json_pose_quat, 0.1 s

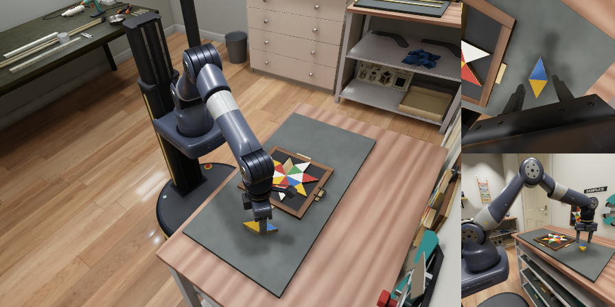R 618 -172 70, 0 1 -100, 82 -57 -1, 57. Base. Camera 998 -530 845, -58 43 -69, 67 74 -10
{"arm": {"position": [0.618, -0.172, 0.070], "rotation": [0.005, -0.886, -0.464, -0.001], "gripper": 0.057}, "base": [0.000, 0.000, 0.000]}

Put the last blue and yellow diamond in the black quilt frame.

{"arm": {"position": [0.618, -0.171, 0.065], "rotation": [0.003, -0.885, -0.466, 0.000]}}
